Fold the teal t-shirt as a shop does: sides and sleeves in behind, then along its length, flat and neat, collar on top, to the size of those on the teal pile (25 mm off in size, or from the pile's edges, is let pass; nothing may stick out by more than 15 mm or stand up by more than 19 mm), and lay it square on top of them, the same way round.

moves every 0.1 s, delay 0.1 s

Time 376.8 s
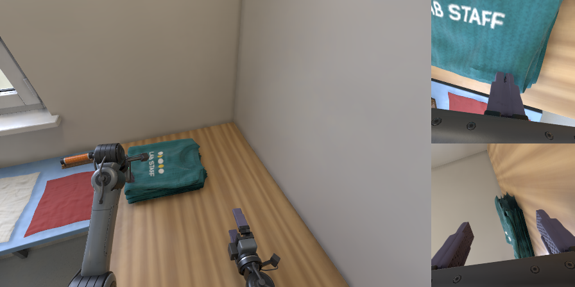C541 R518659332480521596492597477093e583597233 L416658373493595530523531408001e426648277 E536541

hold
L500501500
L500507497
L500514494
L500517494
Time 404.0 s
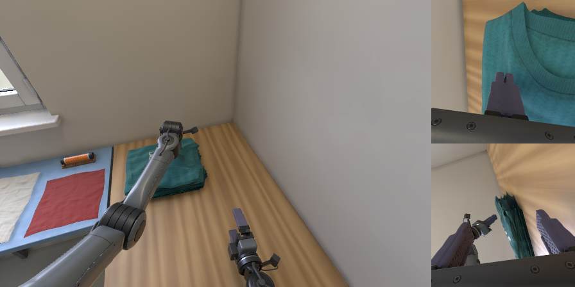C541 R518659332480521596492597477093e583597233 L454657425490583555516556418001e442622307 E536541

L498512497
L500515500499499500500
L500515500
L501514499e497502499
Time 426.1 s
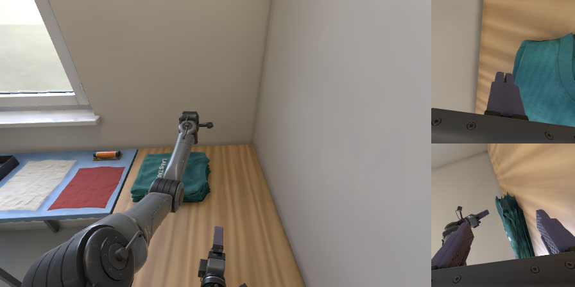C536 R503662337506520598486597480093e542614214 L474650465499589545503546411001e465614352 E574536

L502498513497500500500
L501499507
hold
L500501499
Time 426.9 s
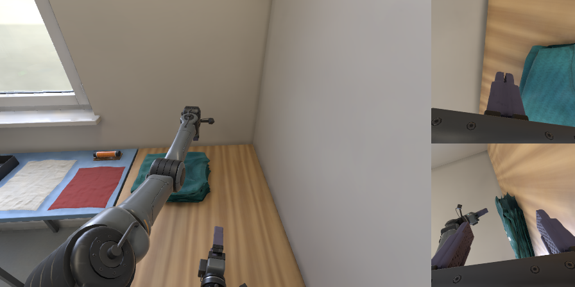C536 R503662337506520598486597480093e542614214 L474649469499590543503543410001e465605356 E574536

Re504505499 Le499508501
Re506506499 L500499500e499510501
Re506506499 Le500511501
Re507508499 Le500512502
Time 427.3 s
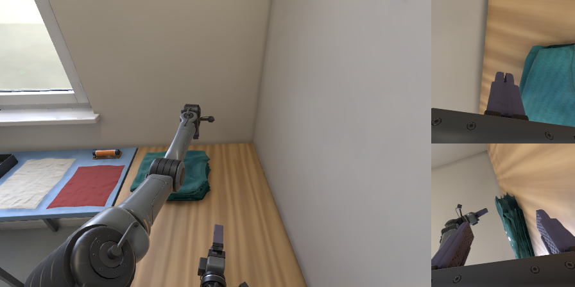C536 R503657337506521598486597480093e544612214 L475645469499590543503543410001e465605357 E574536

Re507509499 L500499500e500513502
Re507510498 Le500513502
Re507511498 Le500513502
Re507511498 Le500513503
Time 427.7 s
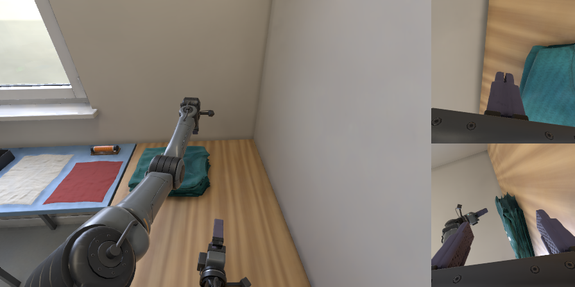C536 R503649337506521598486597480093e547608213 L474637469499590543503543410001e465603357 E574536

Re506512498 Le499512503
Re506512498 Le499511503
Re505510499 Le500510502
Re504509499 L500501500e500509502
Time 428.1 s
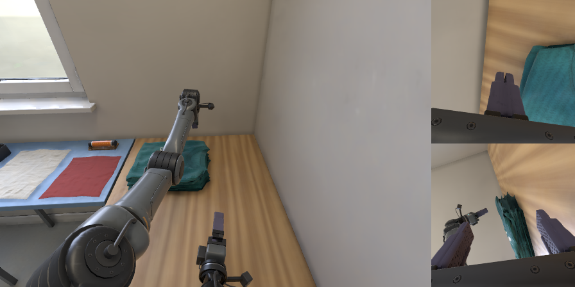C536 R503640337506521598487597480093e549604213 L474628469499590543503543410001e465599358 E574536

R500500500e503509499 Le500507502
R500501500e502507499 Le500506501
Re502505499 Le500504501
hold
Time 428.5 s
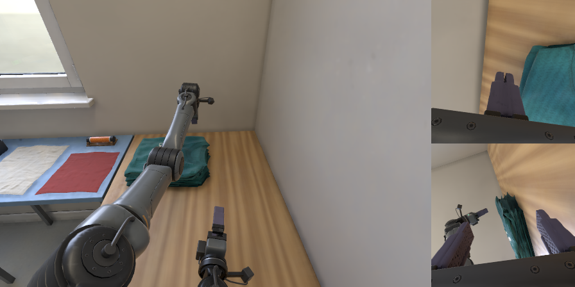C536 R503635337506521598487597480093e551602212 L474623469499590543503543410001e465597359 E574536

hold
hold
hold
hold
L502507502
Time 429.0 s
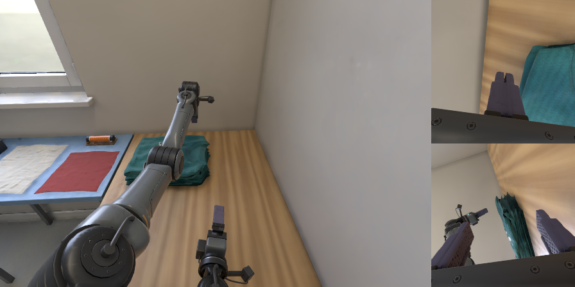C536 R503634337506521598486597480093e551602212 L474622469499590543503543410001e465596359 E574536

L504513505
L505517506501500500500
L504519506
L505523505501500500500
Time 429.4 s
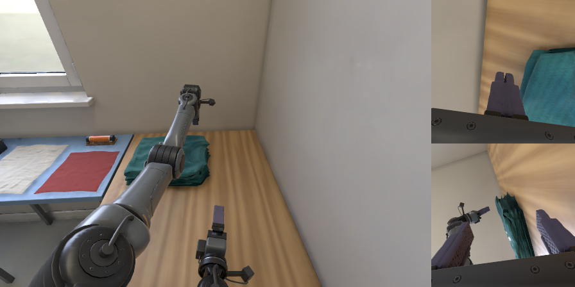C536 R503634337506520598487597480093e551602212 L476628471499590543503543410001e466595359 E574536

L505523503
L505523501501500500500
L504523501
L503520501501500500500
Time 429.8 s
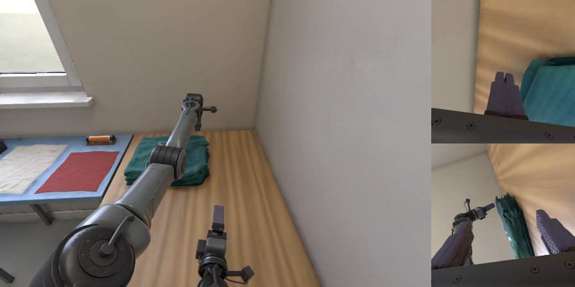C536 R503634337506521598486597480093e551602212 L478637473499590544503544410001e467596359 E574536

L502515501
L501511500
L501508498
L501505494497500500500
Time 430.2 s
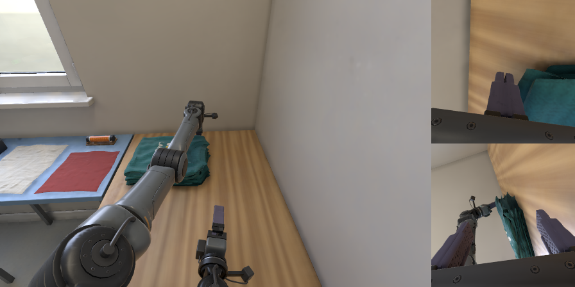C536 R503634337506521598486597480093e551602212 L479644473499589545503545411001e467599358 E574536

L501502489494500500500
L500499487493500500500
L500500487494500500500
L500500492496500500500
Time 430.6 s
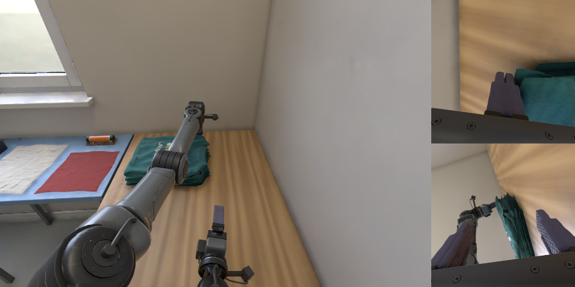C536 R503634337506520598486597480093e551602212 L479645468499593538503538407001e468600358 E574536

hold
L500500504503500500500
L500500509506500500500
L500500511506500500500
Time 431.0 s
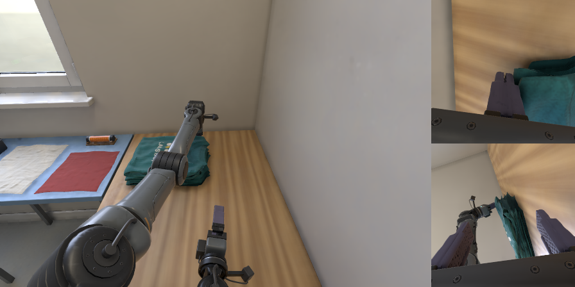C536 R503634337506520598486597480093e551602212 L479645468499592539503539408001e468601357 E574536

L498500512504500500500
L492500509503500500500
L485499505
L483501500
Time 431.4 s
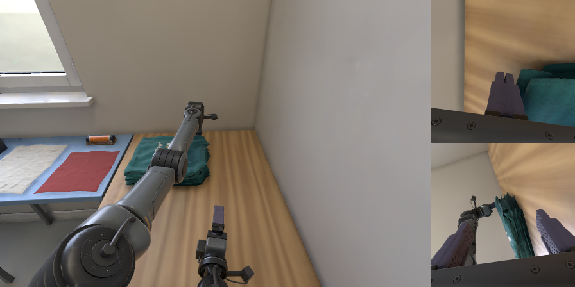C536 R503634337506520598487597480093e551602212 L477645472499590544503544410001e466599358 E574536

L485500498
L492500494498500500500
L498500490495500500500
L501500488493500500500
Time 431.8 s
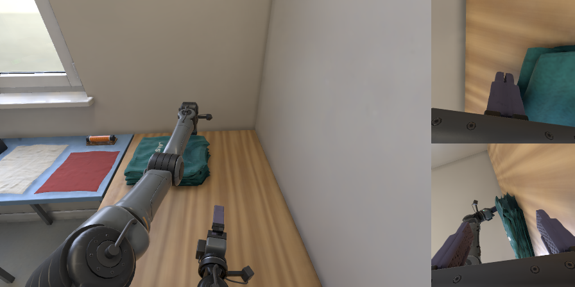C536 R503634337506521598486597480093e551602212 L472645470499591542503542409001e464602358 E574536

L501500488493500500500
L500500492
hold
L500501503502500500500
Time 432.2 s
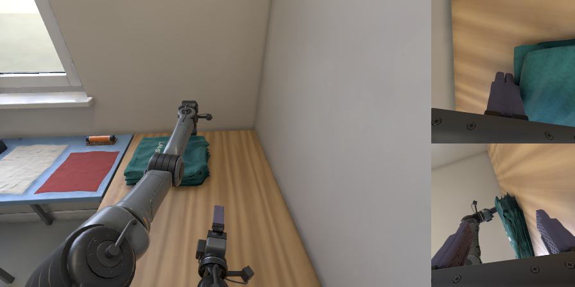C536 R503634337506520598486597480093e551602212 L472645467499594535503535406001e465602357 E574536

L499500509505500500500
L499500512506500500500
L499500511505500500500
hold
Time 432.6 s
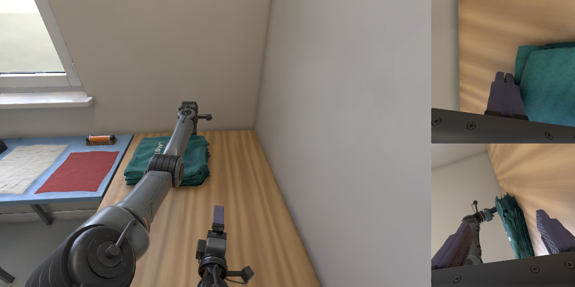C536 R503634337506521598486597480093e551602212 L472645470499591541503541409001e464601358 E574536

L500500502501500500500
hold
hold
L508500501
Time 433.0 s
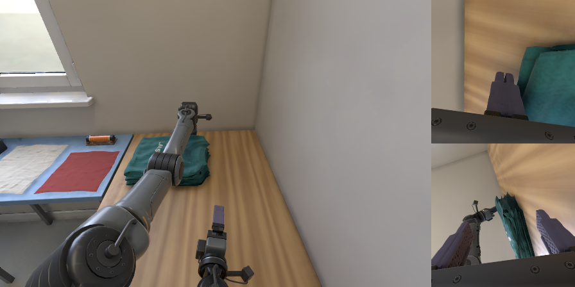C536 R503634337506521598486597480093e551602212 L472645471499590543503543410001e464601358 E574536

L516500501501500500500
L520499500
L520500498499500500500
L512500494496500500500
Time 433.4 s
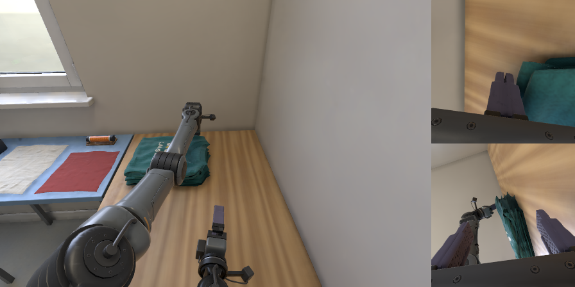C536 R503634337506520598486597480093e551602212 L477645471499590543503543410001e467600358 E574536

L504499490494500500500
L501500487493500500500
L501501486493500500500
L501501489494500499500
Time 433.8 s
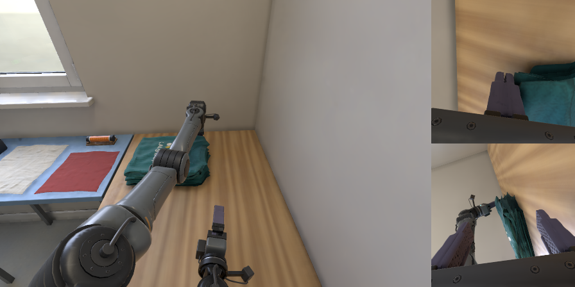C536 R503634337506521598486597480093e551602212 L481645467499594535503535406001e469599358 E574536

L500500493496500499500
hold
L500500500500500501500
L500500506504500501500
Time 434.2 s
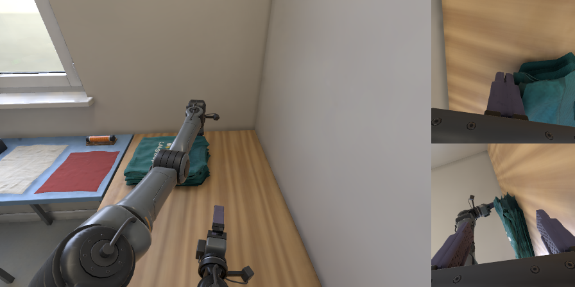C536 R503634337506520598486597480093e551602212 L481645464500595530503530405001e469598358 E574536

L499500513507500500500
L499501515508500500500
L498499514507500500500
L493500509505500500500
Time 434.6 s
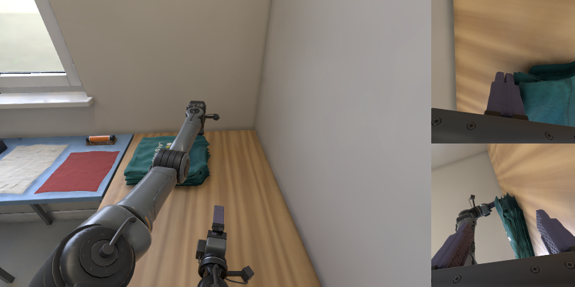C536 R503634337506521598486597480093e551602212 L481645469499592538503538408001e469598358 E574536

L486499505e490506500
L483500501
L484500498
L492501493497500500500
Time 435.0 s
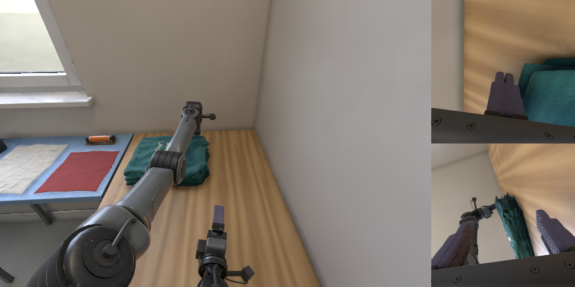C536 R503634337506521598486597480093e551602212 L475645471499591542503542410001e465601358 E574536

L498501489493500500500
L501499488492500500500
L501499488493500500500
L501501489495500500500
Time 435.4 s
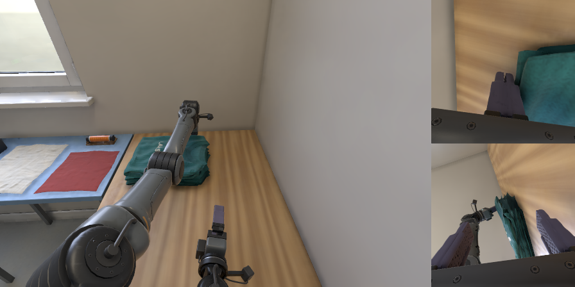C536 R503634337506520598487597480093e551602212 L474645467499594534503534406001e465600358 E574536

L500502492496500500500
L500501495
L500499500
L500500507504500500500
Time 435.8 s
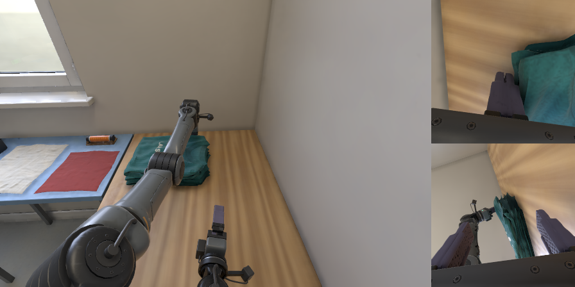C536 R503634337506521598486597480093e551602212 L474645464499595530503530405001e465601358 E574536

L499499513508500500500
L499501514508500500500
L499500513507500500500
L500499509505500500500
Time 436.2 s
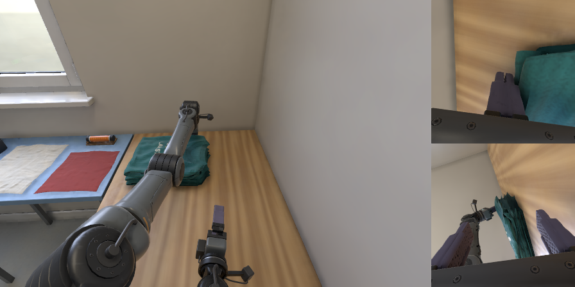C536 R503634337506521598486597480093e551602212 L473645469499592539503539408001e465601358 E574536

L500499503
hold
hold
L493501501
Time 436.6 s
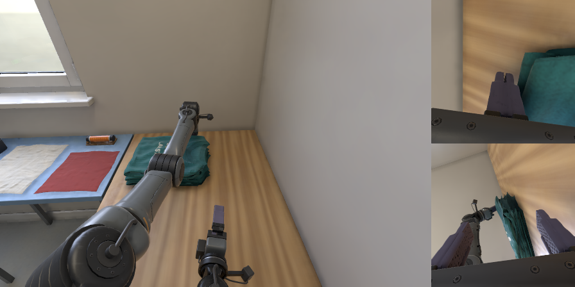C536 R503634337506521598486597480093e551602212 L473645470499591542503542409001e465602358 E574536

L485500502501500500500
L482499502500500500500
L484500499498500500500
L491500495495500500500
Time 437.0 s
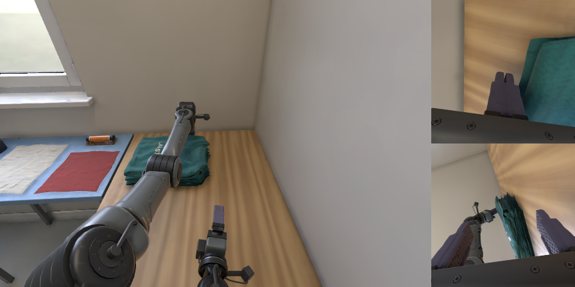C536 R503634337506521598486597480093e551602212 L467645471499591542503542409001e462601358 E574536

L498500489493500500500
L501499487493500500500
L501501486493500500500
L500501489494500500500
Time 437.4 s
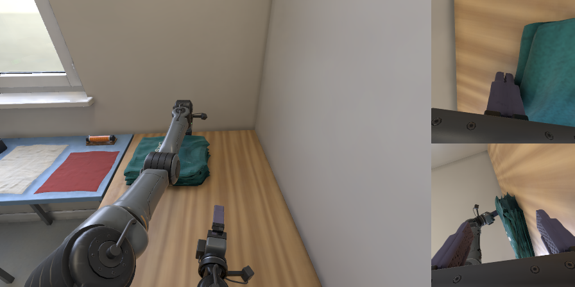C536 R503634337506521598487597480093e551602212 L466645466499594533503533406001e462601358 E574536

L500500493496500500500
hold
hold
L500501506503500500500
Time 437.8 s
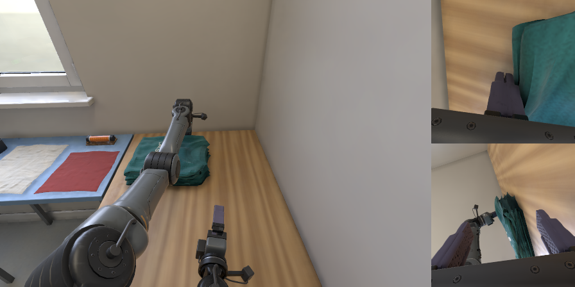C536 R503634337506520598486597480093e551602212 L466645464499596528503528404001e462600358 E574536

L500500513507500500500
L499500515509500500500
L498500514508500500500
L492500509505500500500
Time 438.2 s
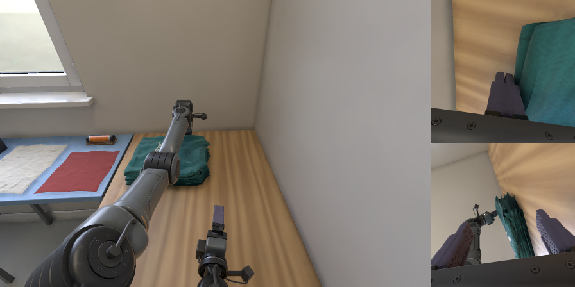C536 R503634337506520598486597480093e551602212 L466645468499593536503536407001e462601358 E574536

L486499504503500500500
L483499501
L484500498499500500500
L490500494496500500500
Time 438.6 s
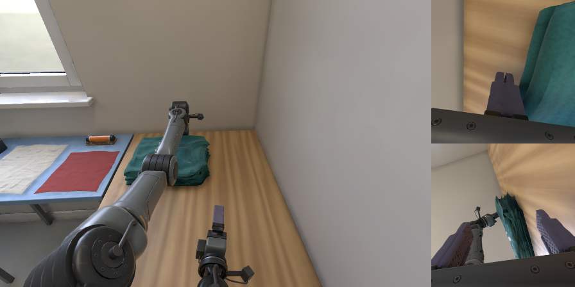C536 R503634337506521598486597480093e551602212 L460645470499591541503541409001e459602358 E574536

L497500490494500500500
L501500488493500500500
L502500487493500500500
L501500490494500500500
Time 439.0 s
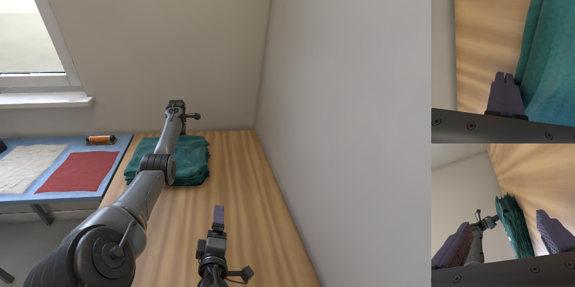C536 R503634337506521598486597480093e551602212 L458645467500594534503534406001e458601358 E574536

L500501493496500500500
hold
hold
L500500506503500500500
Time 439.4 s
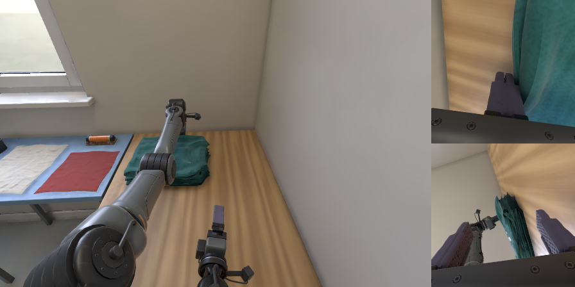C536 R503634337506521598486597480093e551602212 L459645464500596528503528404001e458601358 E574536

L500500512507500500500
L499500514508500500500
L499500513507500501500
L500500508505500501500
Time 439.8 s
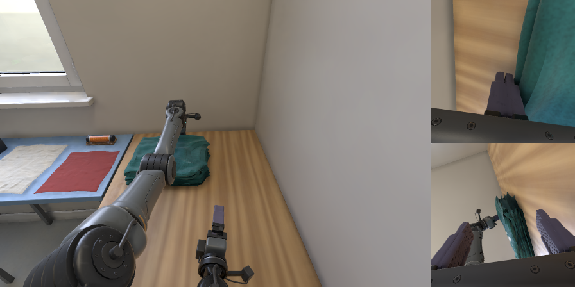C536 R503634337506521598486597480093e551602212 L458645469499593537503537407001e458601358 E574536

L500499503502500500500
L500500500
hold
L500499500
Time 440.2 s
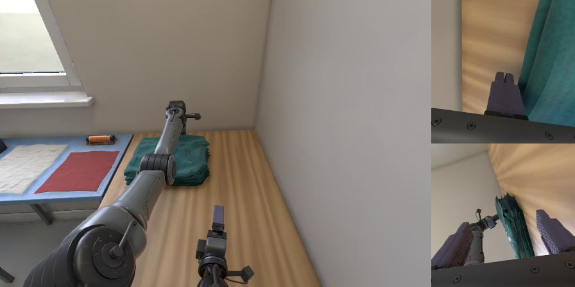C536 R503634337506521598486597480093e551602212 L458645470499592539503539408001e459602358 E574536

L500494500
L499488500
L499483499499500500500
L498481499
